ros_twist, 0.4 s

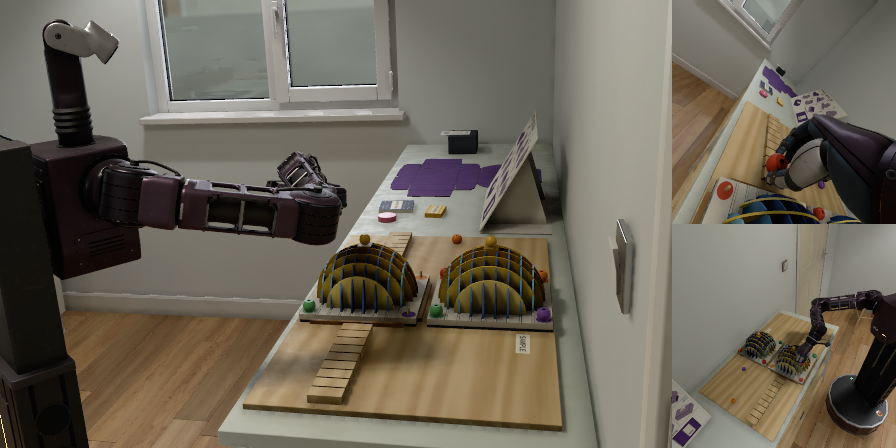R 583 -33 170, 24 9 -97, 90 35 25, 19, tips 13 20 106, 17 53 104, 4 50 103, -8 32 49, -18 32 46. Base. Camera -431 -1377 683, 58 76 -30, 78 -62 -6

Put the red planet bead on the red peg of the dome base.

twist: {linear: {x: 0.005, y: 0.035, z: -0.189}, angular: {x: 0.00, y: 0.00, z: 0.08}}
gripper: {position: 0.004}
thumb: {thumb_x: 0.000, thumb_y: 0.000, thumb_z: 0.000}
index: {index_x: 0.000, index_y: 0.000, index_z: 0.000}
middle: {middle_x: 0.000, middle_y: 0.000, middle_z: 0.000}
ring: {ring_x: 0.000, ring_y: 0.000, ring_z: 0.000}
little: {little_x: 0.000, little_y: 0.000, little_z: 0.000}
cmd_vel: {linear: {x: 0.000, y: 0.000}, angular: {z: 0.000}}
